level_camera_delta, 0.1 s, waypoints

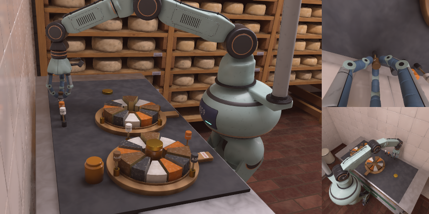R -368 480 1196, 0 100 0, 14 0 -99, 17, tips 0 -15 148, 15 9 147, -15 9 147. Base. Camera 1359, 3 39 92, 100 -8 0

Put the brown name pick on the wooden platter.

R503477497500499499483t500514492i483490490m516490490 B500500500
